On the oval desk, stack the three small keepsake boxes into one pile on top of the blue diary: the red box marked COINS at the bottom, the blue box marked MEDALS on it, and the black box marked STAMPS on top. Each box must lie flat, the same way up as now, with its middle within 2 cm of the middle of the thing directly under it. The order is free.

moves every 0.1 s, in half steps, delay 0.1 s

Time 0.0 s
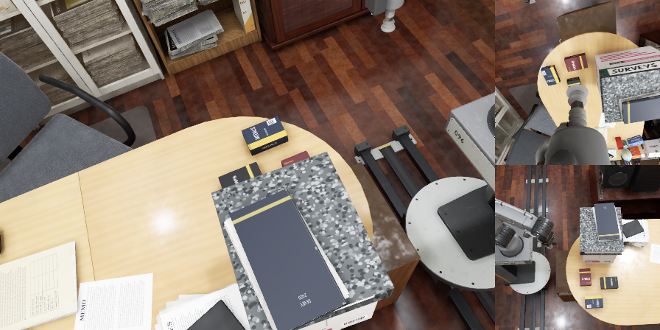C558 R540639396500600500534500406040e626590386

hold
R496508499
R492518500
R481540501
R469562499
R459582498
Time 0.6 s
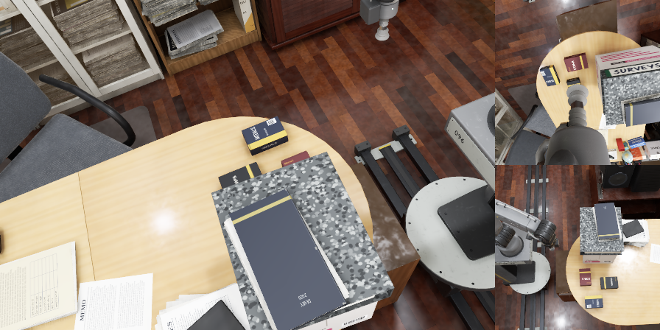C558 R536645396500600500534500406040e624590386

R454590499
R454596499499500502500
R455596497
R457596497
R454596499
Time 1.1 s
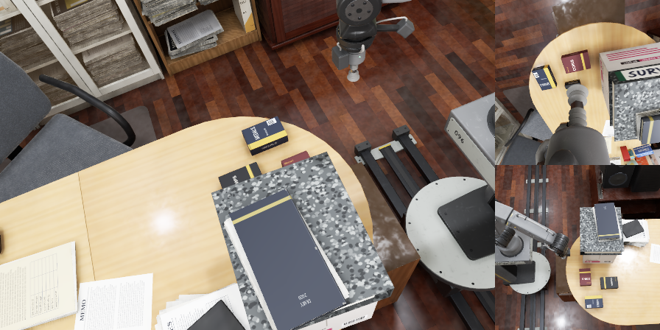C558 R524671395500600500534500406040e608591389

R454598499
R454596499
R454596499
R454596499
R454596499
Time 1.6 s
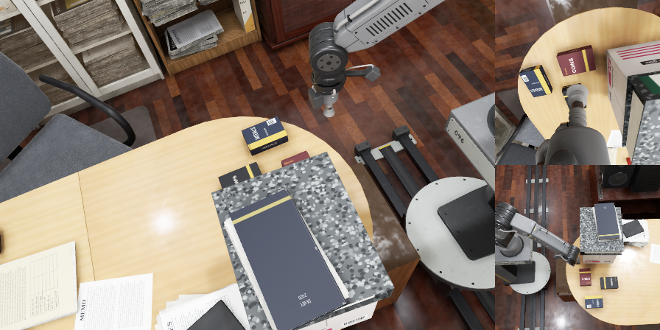C558 R512698394500600500534500406040e586598391

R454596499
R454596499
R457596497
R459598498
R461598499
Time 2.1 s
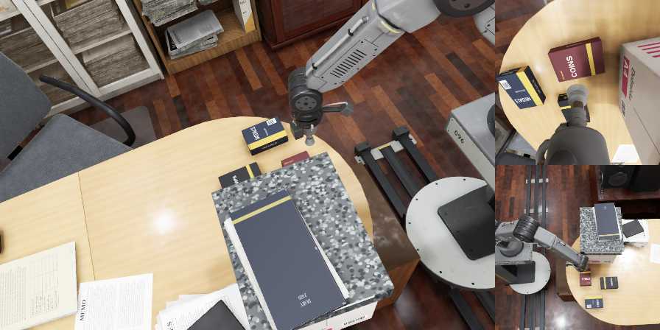C558 R499725394500600500534500406040e564613392

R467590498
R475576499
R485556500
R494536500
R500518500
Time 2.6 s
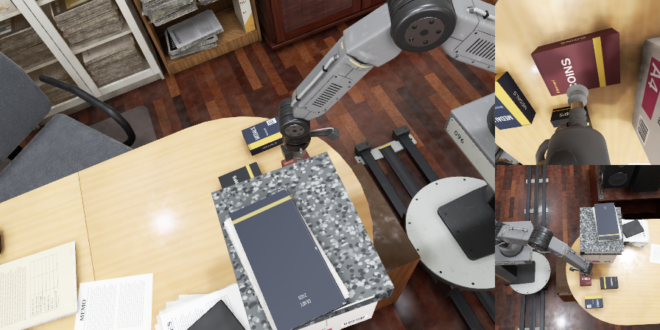C558 R493745393500600500534500406040e551630392

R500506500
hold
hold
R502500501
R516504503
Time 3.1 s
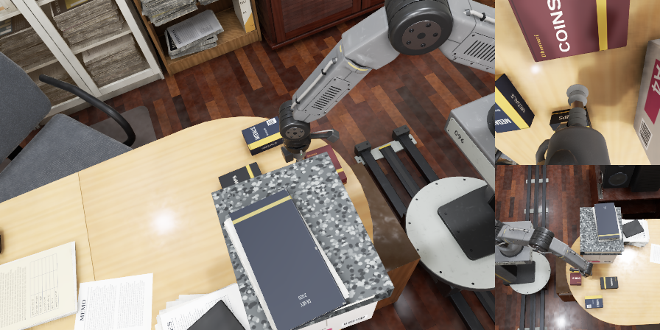C558 R493747393500600500534500406040e550631392

R532508505
R549512511
R559514512
R551512509
R534508506
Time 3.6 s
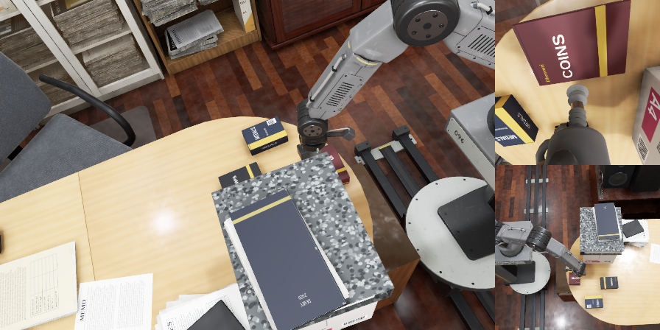C558 R504750396500600500534500406040e552628394

R516504503
R506502502
hold
R500500500
R502500501500500500460
R510508501
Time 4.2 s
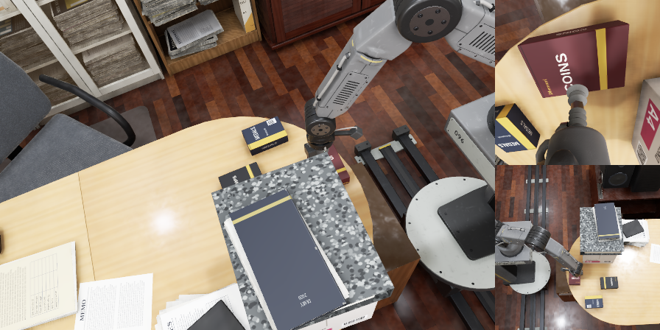C558 R507751396500600500534500406040e553627394

R520516502
R520526504
R513530504
R506524502
R502516501
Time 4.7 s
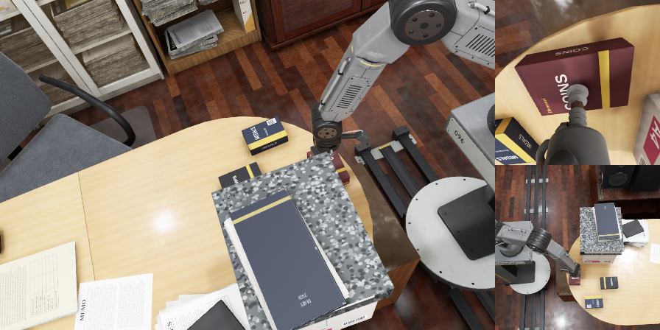C558 R511756397500600500534500406000e552629395

R500508500
hold
hold
R500496500
R498482499
R496452499
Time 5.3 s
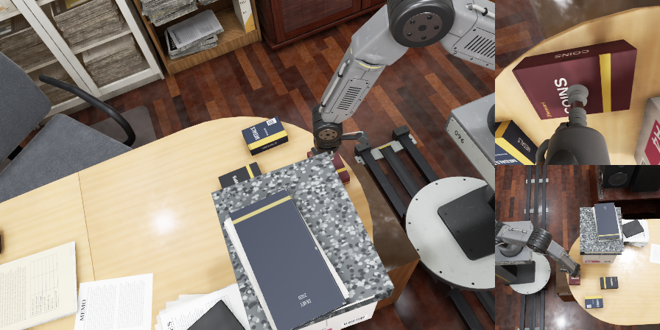C558 R512757397500600500534500406000e551630395

R494426498
R489408497
R481400494
R473396494
R468398495501498498500
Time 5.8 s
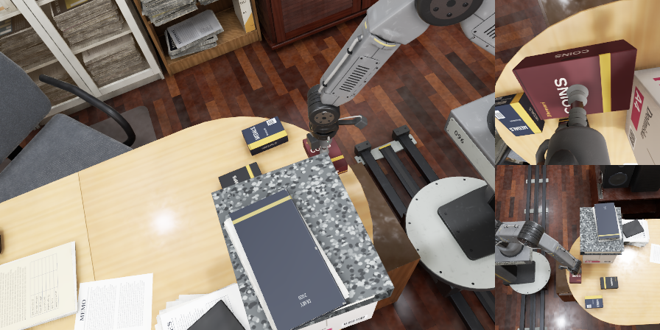C558 R509737396499600500534500406000e561617394

R464402495
R461402497500498500500
R463402497
R466400496500498500500
R468400488500496500500
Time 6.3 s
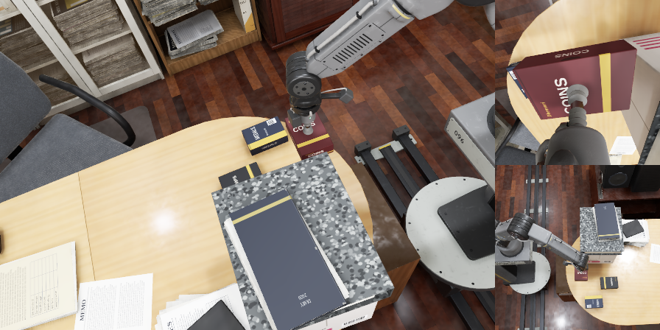C558 R499709395500600500535500406000e570608392

R473402479
R480408463500498500500
R486418443
R489432426500498500500
R491446412
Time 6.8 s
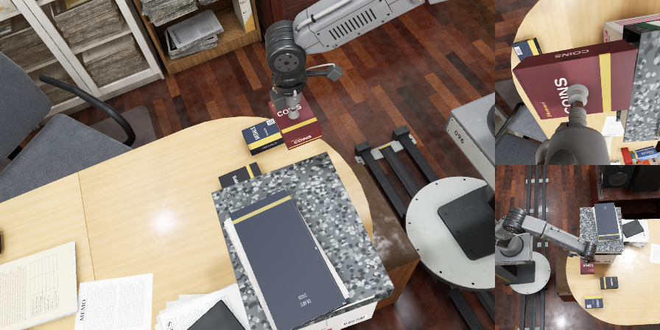C558 R493683387500600500537501407000e575604389

R492460403498498499500
R491470399
R489480398500498500500
R490486397500496500500
R488490396
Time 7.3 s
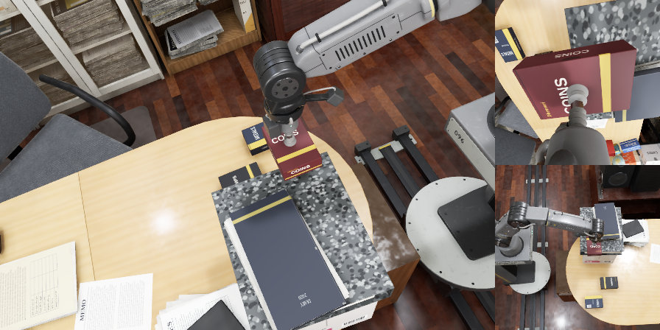C558 R490673360500600500539500408000e574606380

R486494395500498500500
R484500395
R481502396500498500500
R481506398
R481510404499498502500
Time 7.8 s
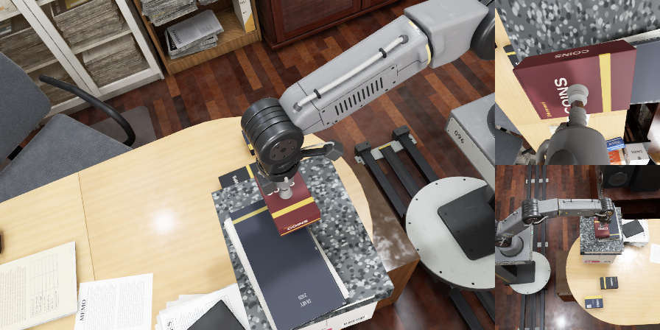C558 R487671331500600501541500409000e565615367

R485514420
R487516440
R493514462498500499500
R497512482
R499506496
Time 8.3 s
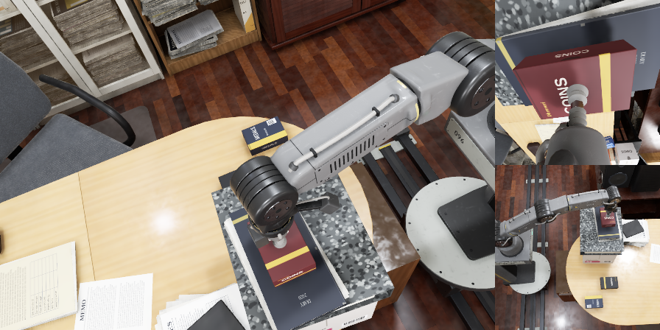C558 R483675311500600500542500409000e558629355

hold
hold
R500508500
R499518502
R499524502
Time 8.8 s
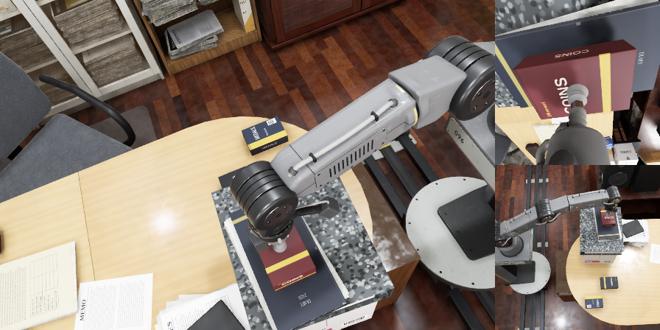C558 R483677311500600500542500409000e558630355

R500522500
R502516501
R500510500
hold
hold
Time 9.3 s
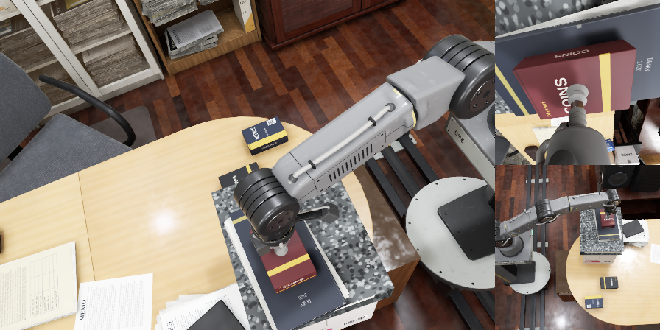C558 R483681311500600500542500409000e558630355

R500506500500500500530
R500504500
R500500500
R500498500
R500492500
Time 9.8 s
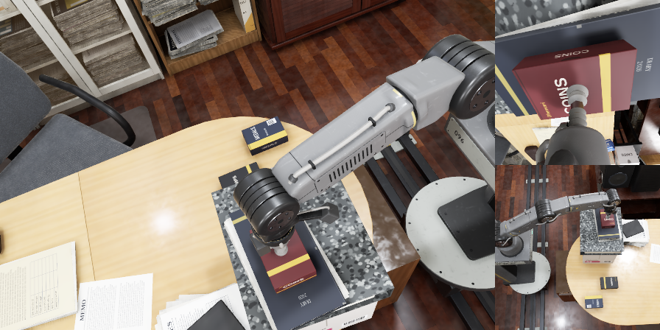C558 R483681311500600500542500409040e558630355

R499484504
R497476524
R494472548
R491476577
R487482597
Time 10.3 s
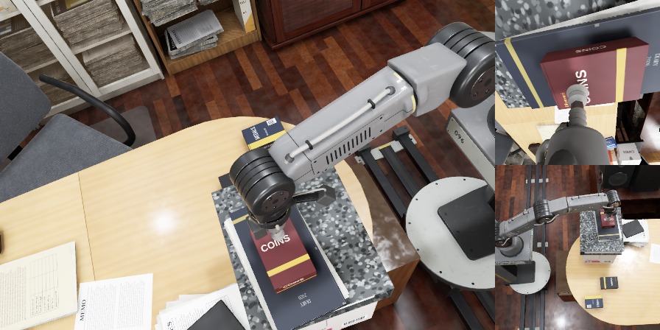C558 R482676318500600500542500409040e559627358

R486490607
R486500609
R486512607
R488526603e499488552
R489542597
